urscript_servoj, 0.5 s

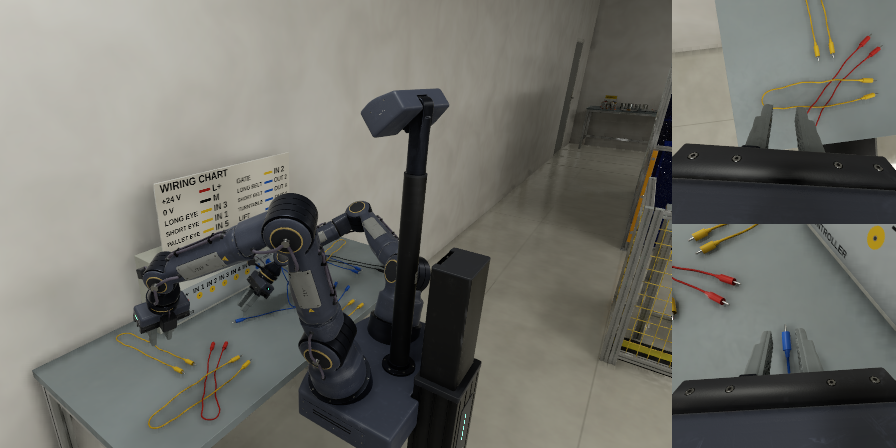R joints 27 69 47 89 -53 24 -33, 585 -9 63, 29 64 -71, 91 -41 0, 26. L joints 12 1 -18 107 -3 46 -44, 408 408 253, 37 -7 -93, -21 -98 0, 26. Torso joints 531. Base. Camera -422 872 890, 53 -76 -37, -81 -58 2
servoj([0.4678, 1.2023, 0.8267, 1.5494, -0.9197, 0.4219, -0.5696]) # right
rq_move(194) # right
servoj([0.2010, 0.0135, -0.3122, 1.8624, -0.0439, 0.8074, -0.7661]) # left
rq_move(195) # left
set_torso([0.531])
set_base([0.000, 0.000, 0.0000])

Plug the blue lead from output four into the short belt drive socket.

servoj([0.4614, 1.2137, 0.8203, 1.5384, -0.9227, 0.4151, -0.5706]) # right
